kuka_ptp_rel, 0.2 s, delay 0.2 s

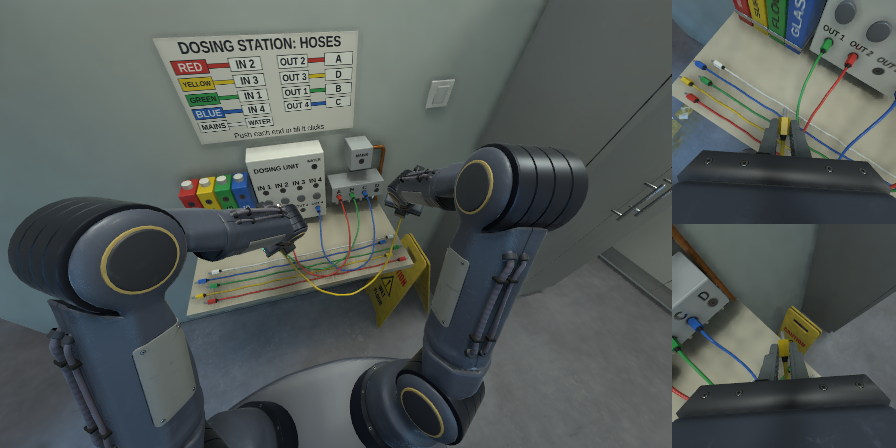R joints -21 25 -37 103 -46 29 65, 533 -385 177, 42 -38 -82, -67 -74 0, 14. L joints -43 40 -14 101 -50 46 94, 507 50 147, 44 24 -87, 47 -88 0, 16. Torso joints 493. Base. Camera 50 -21 707, 66 -17 -73, -25 -97 0

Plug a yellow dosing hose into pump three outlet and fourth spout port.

R: PTP_REL {A1 7.62, A2 0.95, A3 7.57, A4 -2.57, A5 4.09, A6 -2.21, A7 -12.25}
R: GRIP(0.0)
L: PTP_REL {A1 2.01, A2 3.82, A3 2.60, A4 -5.48, A5 0.58, A6 -0.99, A7 -5.94}
L: GRIP(0.0)
